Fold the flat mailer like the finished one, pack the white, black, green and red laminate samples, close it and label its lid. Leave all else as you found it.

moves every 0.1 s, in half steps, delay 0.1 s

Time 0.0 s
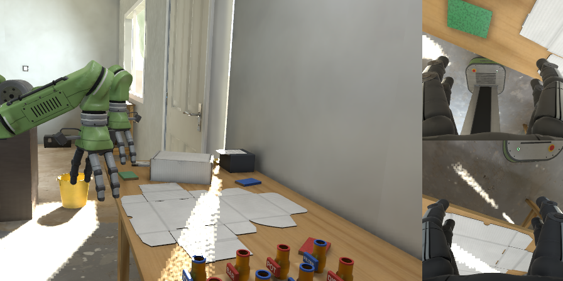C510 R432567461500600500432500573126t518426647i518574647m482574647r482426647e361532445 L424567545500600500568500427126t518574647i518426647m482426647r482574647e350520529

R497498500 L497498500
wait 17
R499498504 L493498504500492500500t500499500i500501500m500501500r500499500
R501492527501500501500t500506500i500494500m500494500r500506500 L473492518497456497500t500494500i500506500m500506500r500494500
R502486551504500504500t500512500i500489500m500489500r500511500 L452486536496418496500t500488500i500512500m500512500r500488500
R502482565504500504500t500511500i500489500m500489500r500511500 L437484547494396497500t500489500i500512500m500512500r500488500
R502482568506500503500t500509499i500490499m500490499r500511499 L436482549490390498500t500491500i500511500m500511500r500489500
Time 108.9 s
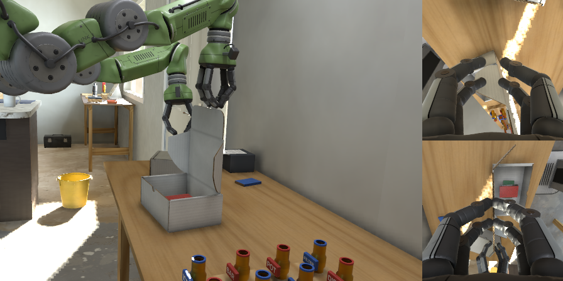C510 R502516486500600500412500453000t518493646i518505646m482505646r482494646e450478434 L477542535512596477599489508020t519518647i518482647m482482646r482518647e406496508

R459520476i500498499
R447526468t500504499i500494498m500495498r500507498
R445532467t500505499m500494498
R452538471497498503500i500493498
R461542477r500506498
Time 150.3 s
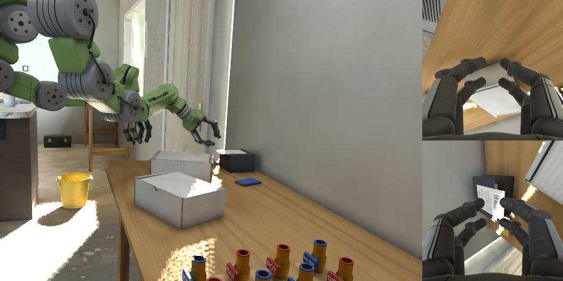C510 R505558607573564525439577479022t518481647i518519646m482518646r482481646e434523515 L433562596522597487550500587020t518518647i518482647m482482647r482518647e366520550

hold
hold
hold
hold
hold
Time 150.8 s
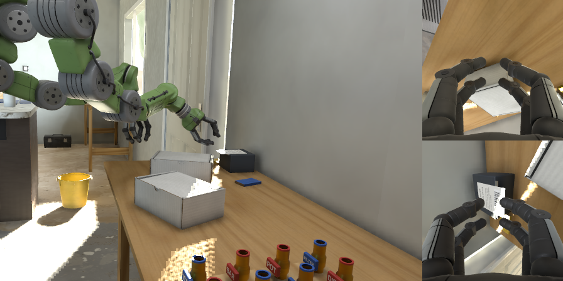C510 R505557606572564526439577479022t518481647i518519646m482518646r482481646e434522518 L433561595522597488550499587020t518518647i518482647m482482647r482518647e365520552

hold
hold
hold
hold
hold
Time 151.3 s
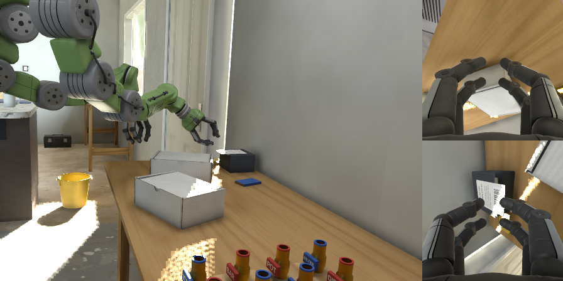C510 R504558607572564526439577479022t518481647i518519646m482518646r482481646e433522518 L433561596522597488550500587020t518518647i518482647m482482647r482518647e365520552

R496538501
R494572506
R507574507
R527546510
R542522512
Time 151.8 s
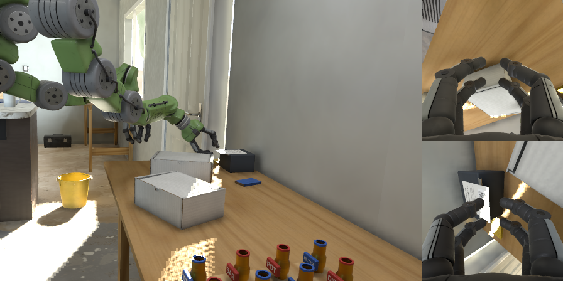C510 R507571609573564525440577479022t518481647i518519646m482518646r482481646e435522521 L433562596522597488550500587020t518518647i518482647m482482647r482518647e365520552

R548508512t500503500i500498500m500498500r500503500
R534498509t500505500i500495500m500496500r500505500
R514496503t500505500
R503492497t500505500i500495500m500496500r500505500
R503488497t500505500i500495500m500496500r500505500
